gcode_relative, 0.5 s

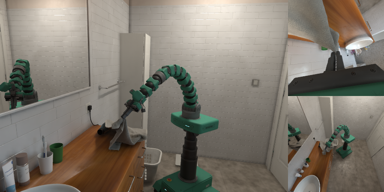R 807 129 426, 78 12 -62, -16 99 -1, 4. Camera 1345 1153 799, -55 -81 -20, -83 55 3

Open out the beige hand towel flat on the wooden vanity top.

G91 G1 X-55.2 Y19.8 Z51.0 A0.2 B0.8 C1.1 S0.0
